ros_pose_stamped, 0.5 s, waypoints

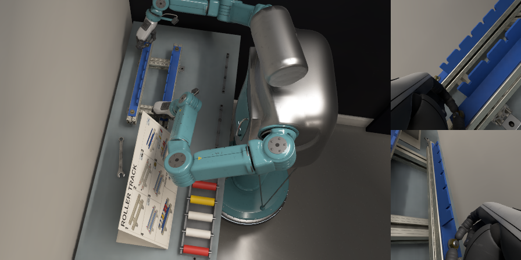R 524 -380 857, -1 -1 -100, 71 70 -2, 8, tips 18 30 106, 18 64 108, 7 43 72. L 427 -34 859, 0 1 -100, -97 23 0, 2, tips 18 -34 106, 18 -58 108, 6 -44 67. Base. Camera 338 710 2365, -2 -42 -91, -100 -4 4
right_pose: {position: {x: 0.5244, y: -0.3804, z: 0.8572}, orientation: {x: -0.385, y: -0.923, z: 0.008, w: 0.002}}
right_gripper: {position: 0.0085}
right_thumb: {thumb_x: 0.0177, thumb_y: 0.0303, thumb_z: 0.1065}
right_index: {index_x: 0.0176, index_y: 0.0640, index_z: 0.1080}
right_middle: {middle_x: 0.0065, middle_y: 0.0435, middle_z: 0.0715}
left_pose: {position: {x: 0.4266, y: -0.0341, z: 0.8592}, orientation: {x: -0.620, y: 0.785, z: 0.003, w: 0.002}}
left_gripper: {position: 0.0017}
left_thumb: {thumb_x: 0.0176, thumb_y: -0.0341, thumb_z: 0.1062}
left_index: {index_x: 0.0183, index_y: -0.0578, index_z: 0.1080}
left_middle: {middle_x: 0.0060, middle_y: -0.0438, middle_z: 0.0670}
base: {forward: 0.0000, left: 0.0000, turn_left: 0.000}

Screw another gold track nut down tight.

right_pose: {position: {x: 0.5259, y: -0.3775, z: 0.8589}, orientation: {x: -0.102, y: -0.995, z: 0.003, w: 0.001}}
right_gripper: {position: 0.0090}
right_thumb: {thumb_x: 0.0176, thumb_y: 0.0297, thumb_z: 0.1065}
right_index: {index_x: 0.0176, index_y: 0.0631, index_z: 0.1080}
right_middle: {middle_x: 0.0058, middle_y: 0.0433, middle_z: 0.0726}
left_pose: {position: {x: 0.4290, y: -0.0353, z: 0.8590}, orientation: {x: -0.362, y: 0.932, z: -0.001, w: 0.001}}
left_gripper: {position: 0.0000}
left_thumb: {thumb_x: 0.0180, thumb_y: -0.0411, thumb_z: 0.1022}
left_index: {index_x: 0.0197, index_y: -0.0507, index_z: 0.1038}
left_middle: {middle_x: 0.0060, middle_y: -0.0449, middle_z: 0.0631}
base: {forward: -0.0004, left: 0.0000, turn_left: 0.000}
